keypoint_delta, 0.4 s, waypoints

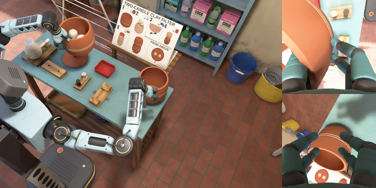R 113 1144 702, 34 91 24, -94 35 1, 40, tips 18 -28 131, 19 28 131, -19 28 131, -19 -28 131. L -377 1045 974, 13 98 18, -58 22 -79, 0, tips 19 7 130, 19 -9 130, -19 -9 131, -19 8 131. Base. Camera 2194, 5 85 53, 100 -6 0

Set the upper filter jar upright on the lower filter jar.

R496498500505498500496501500i500500500m500500500r500500500 L492495495511497515506497507t500473483i500540467m500540466r500459466 B506484493
